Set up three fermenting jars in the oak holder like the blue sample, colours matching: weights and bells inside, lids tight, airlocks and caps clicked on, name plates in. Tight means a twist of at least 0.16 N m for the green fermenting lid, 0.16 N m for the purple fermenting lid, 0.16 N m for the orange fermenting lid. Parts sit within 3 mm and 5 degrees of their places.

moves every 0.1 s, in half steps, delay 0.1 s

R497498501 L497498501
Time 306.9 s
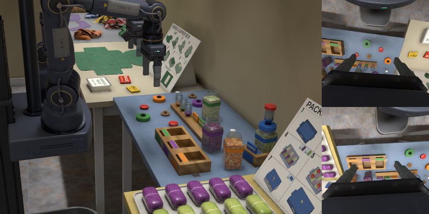C523 R496621596500600500467500595110e426548563 L478617671500600500467500594110e407547703

B500499506
B501495521
B501491539
B502488551
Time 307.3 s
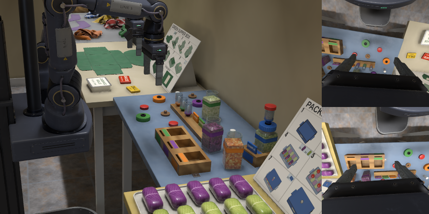C523 R498621600500600500464500593110e428548563 L476617673500600500463500593110e406547703

B502488554
L498500499 B502490547
B501493533
hold
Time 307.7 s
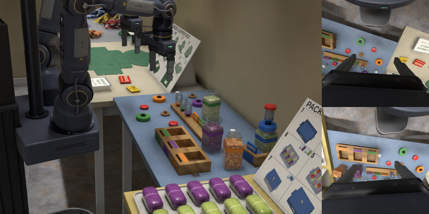C523 R504621612500600500450500587110e441548566 L472617681499600500450500587110e398547700

hold
hold
hold
hold
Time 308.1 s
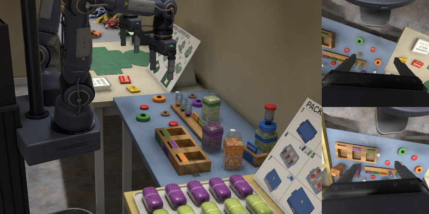C523 R505621612500600500449500586110e443548566 L472617682500600500449500586110e397547700

R516502508500486500460 L488486510
R533510519500470500460 L474472525
R551530528500456500460 L456470545
R563550535501446498500 L441478562
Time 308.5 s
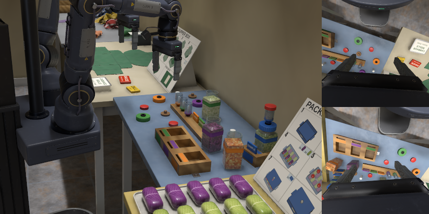C523 R510623615500600500437500578110e448548568 L469614685500600500449500586110e394547701

R570564538501440498460 L431484572
R570568538501438498460 L430490574
R569570536501436498460 L428494573
R566570534501438498460 L431498572
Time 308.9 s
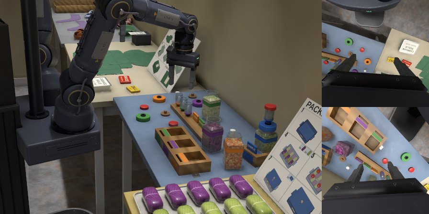C523 R525637623500600500409500542070e466552574 L455611701500600500449500586110e378547704

R566574534501438498460 L430504574
R566578534501438498469 L427508575
R559574530501440498500 L434514567
R552570527501444498500 L442520560
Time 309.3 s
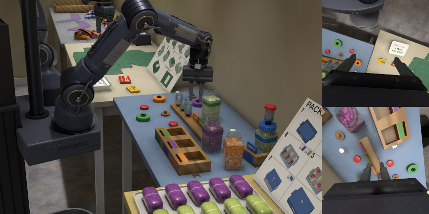C523 R540654631499600500400499497022e485562581 L440612717500600499449500586110e364549704

R534556517501458498500 L461524541
R518540509501472498500 L477522522
R507520504501486498500 L488514510
hold
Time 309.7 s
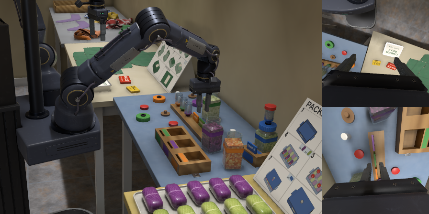C523 R546665634500600500405500469022e495571585 L433617725500600500449500586110e358550702

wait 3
L498498499
R497496501 L496498498
hold
hold
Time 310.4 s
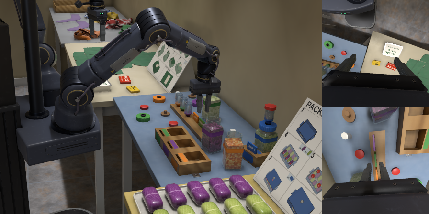C523 R547665634500600500405500468022e496572585 L432617725500600500449500586110e358550702

L498498499
hold
R496502498
R496518498
R498536499
R498548499
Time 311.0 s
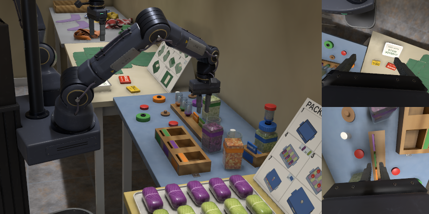C523 R546666634500600500405500468022e496572585 L432617725500600500449500586110e358550702

R498548499
R496540498
R496526498
R498512499
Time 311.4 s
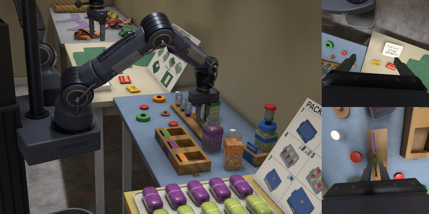C523 R546677634500600500405500468022e499576587 L432617725500600500449500586110e358550702

hold
hold
R498498499498500499478
hold
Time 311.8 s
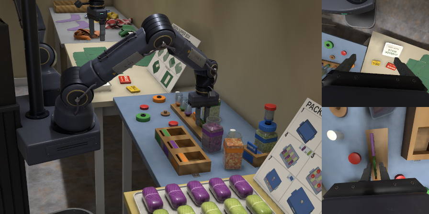C523 R546678634500600500405500468022e500577587 L432617725500600500449500586110e358550702

R498498499500500500500
hold
hold
hold
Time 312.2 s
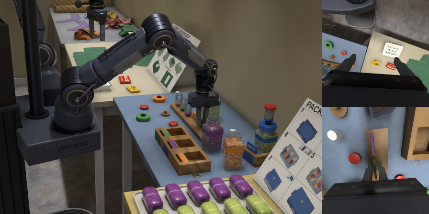C523 R546678634500600500405500469008e500577587 L432617725500600500449500586110e358550702

hold
hold
hold
R498474499e496494491
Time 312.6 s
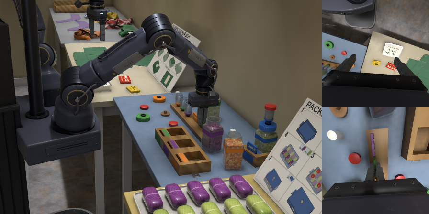C523 R546678634500600500405500469005e500577587 L432617725500600500449500586110e358550702

R491452495
R465444475
R435452455
R418462442500502500500
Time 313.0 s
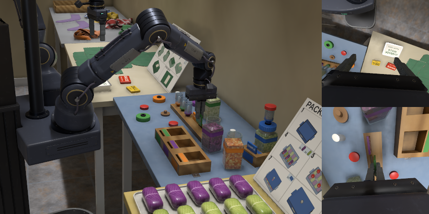C523 R541669631501600500405500468005e496572584 L432617725500600500449500586110e358550702

R413474437
R410482435499502502500
R410490435
R415498438500502500500
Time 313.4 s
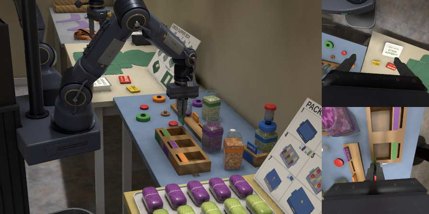C523 R522664617501600500405500470005e480560574 L432617725500600500449500586110e358550702

R423506444
R442514459
R465518475499502502500
R485512490
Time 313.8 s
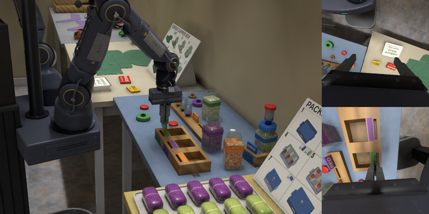C523 R508666607501600500404501471005e466553569 L432617725500600500449500586110e358550702

R496504495
hold
hold
R497500501
R497504501
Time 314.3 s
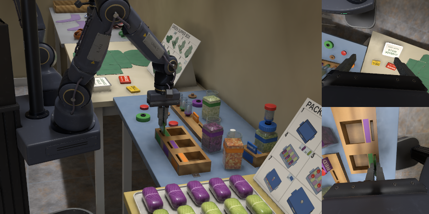C523 R507667606500600500404500471005e466553569 L432617725500600500449500586110e358550702

R497506501
R497508501
R498508499
R500508500
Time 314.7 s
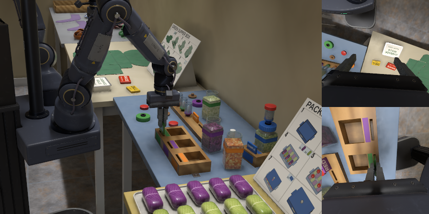C523 R507669607500600499404500471005e467554569 L432617725500600500449500586110e358550702

R500508500
R498508499
R498508499
R498508499
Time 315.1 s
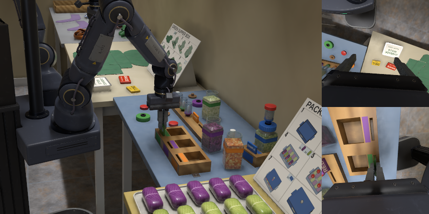C523 R507671607500600500404500471005e469555569 L432617725500600500449500586110e358550702

R498508499
R498508499
R498508499
hold
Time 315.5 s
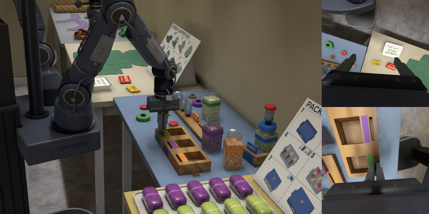C523 R507673606500600500404500471005e471555570 L432617725500600500449500586110e358550702

hold
hold
R498498499500500500517
hold
hold
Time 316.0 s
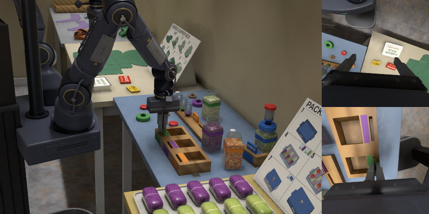C523 R507674606500600500404500471005e471556570 L432617725500600500449500586110e358550702

hold
hold
hold
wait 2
R497478501
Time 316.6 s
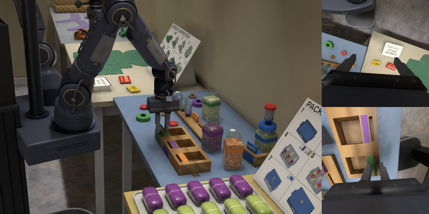C523 R507674606500600500404500471022e471556570 L432617725500600500449500586110e358550702

R502456505
R520448526
R541454551502498501500
R556464570
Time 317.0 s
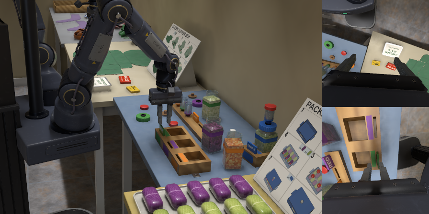C523 R510665610500600500404500471022e468554570 L432617725500600500449500586110e358550702

R560476576500498500500
R563484578
R562490577
R562496580501498498500e564540542
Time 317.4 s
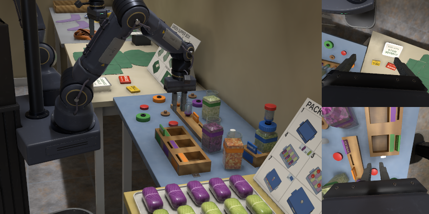C523 R524660627500600500405500470022e479559576 L432617725500600500449500586110e358550702

R562500580
R558506571
R553512563
R537518546501498498500
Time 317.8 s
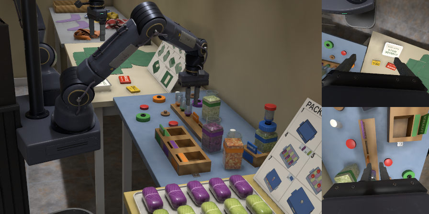C523 R537661643500600500405500469022e492568586 L432617725500600500449500586110e358550702

R520522526
R507512508
hold
hold
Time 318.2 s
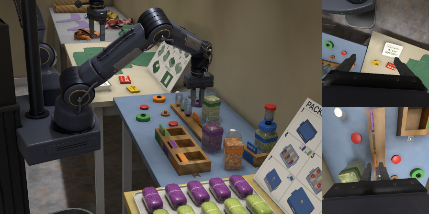C523 R542665648500600500405500468022e497573592 L432617725500600500449500586110e358550702

R498500499
hold
hold
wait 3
R498520499
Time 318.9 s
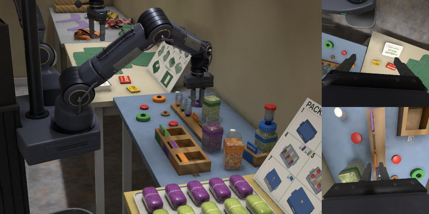C523 R542665648501600500405501468022e497573592 L432617725500600500449500586110e358550702

R498540499
R499550497
R499546497500500500500
R498538499
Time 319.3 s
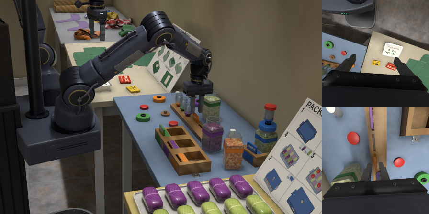C523 R542674648500600500405500468022e500576593 L432617725500600500449500586110e358550702

R498526499
R498512499
hold
R498498499
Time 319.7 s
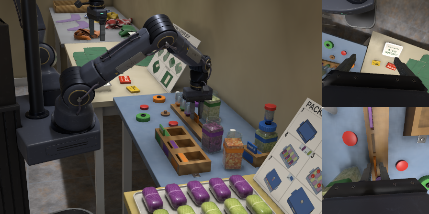C523 R542678648500600500405500468022e502579595 L432617725500600500449500586110e358550702

R498498499500500500478
hold
hold
hold
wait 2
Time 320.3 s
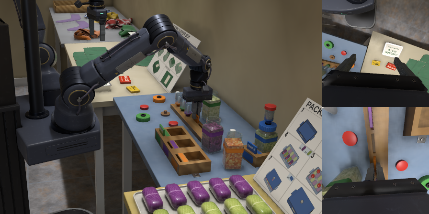C523 R542678648500600500405500468005e502579595 L432617725500600500449500586110e358550702

hold
hold
R498476499
R497454492
R490446463
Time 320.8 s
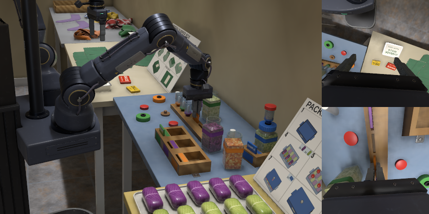C523 R542675648500600500405500468005e501578594 L432617725500600500449500586110e358550702

R481448432
R479458410500502500500
R477470400
R475478397
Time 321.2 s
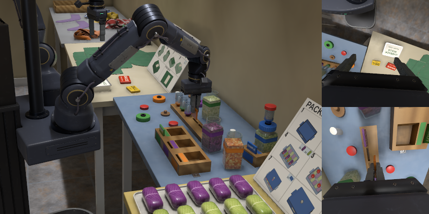C523 R538665633501600500405501469005e493569584 L432617725500600500449500586110e358550702

R475482397
R475486399
R475488399500502500500
R474490399
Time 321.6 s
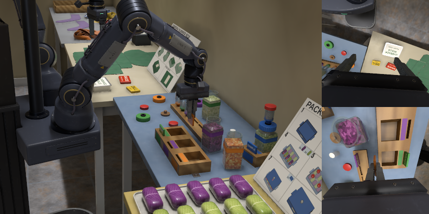C523 R533662611500600500405501469005e481562572 L432617725500600500449500586110e358550702

R475494397
R475496397
R475498397
R475502399499502502500
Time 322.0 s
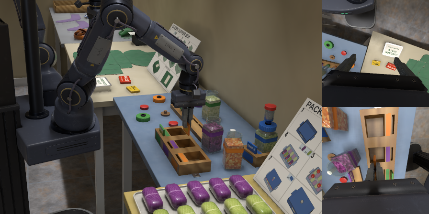C523 R528661589501600500405501470005e470556565 L432617725500600500449500586110e358550702

R475508397
R477514405
R478518412
R486522441
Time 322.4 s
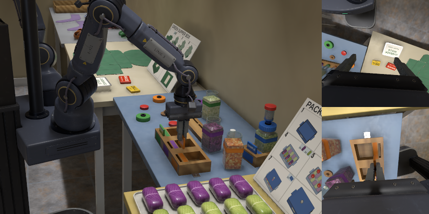C523 R522664567500600500404500471005e463555563 L432617725500600500449500586110e358550702

R491524466
R494516486
hold
hold
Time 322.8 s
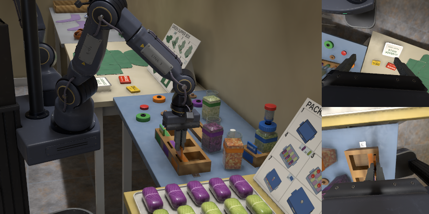C523 R521668561499600500404499471005e464556561 L432617725500600500449500586110e358550702

hold
hold
hold
R499498502
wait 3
R497500501501502498500
R497504501
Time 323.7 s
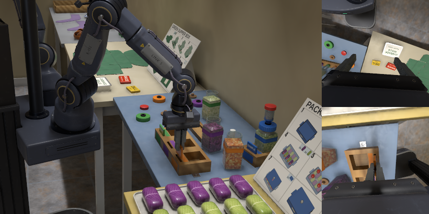C523 R521668561500600500404500471005e464555561 L432617725500600500449500586110e358550702

R498508499
R498510499
R498510499
R497508501
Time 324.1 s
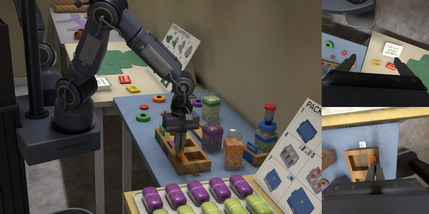C523 R521670561500600500404500471005e464556561 L432617725500600500449500586110e358550702

R497508501
R500508500
R500508500
R498506499
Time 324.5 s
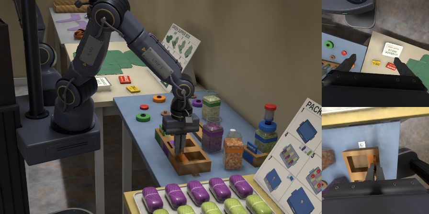C523 R521672561500600500404500472005e466557560 L432617725500600500449500586110e358550702

R497508501
R497508501
R498506499
hold
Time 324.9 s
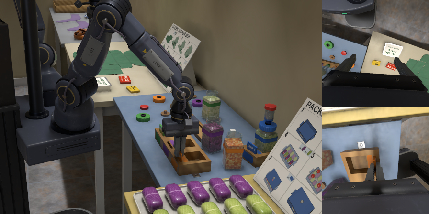C523 R521674561500600500404500471005e467558560 L432617725500600500449500586110e358550702

hold
hold
R499498502500500500517
hold
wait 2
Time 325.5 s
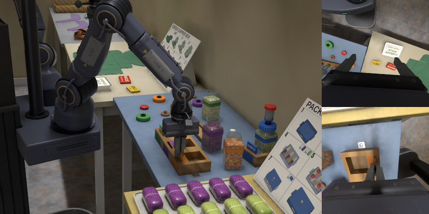C523 R521674561500600500404500471005e467558560 L432617725500600500449500586110e358550702

hold
hold
hold
hold
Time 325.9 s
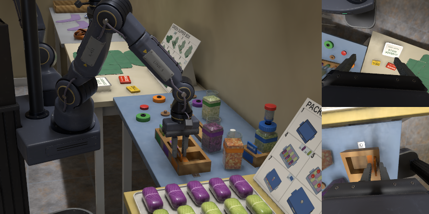C523 R521674561500600500404500471022e467558560 L432617725500600500449500586110e358550702

hold
R498478499
R499456502
R510440523
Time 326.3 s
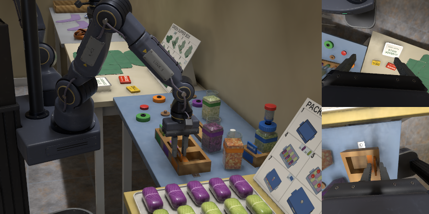C523 R521672561500600500404500472022e466557560 L432617725500600500449500586110e358550702

R523436548
R533440567
R537454577500498500500
R540462584e526510502
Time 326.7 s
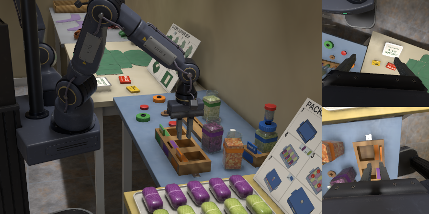C523 R525659570500600500404500471022e463554563 L432617725500600500449500586110e358550702

R541470586500498500500
R542476585
R544482590
R543490587500498500500
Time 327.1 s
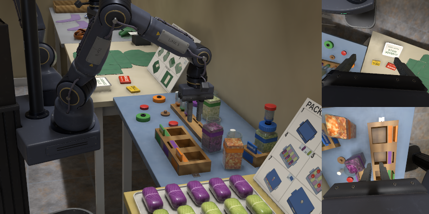C523 R535653589500600500405500470022e470557565 L432617725500600500449500586110e358550702

R543496587
R544508586
R542522585
R534540569
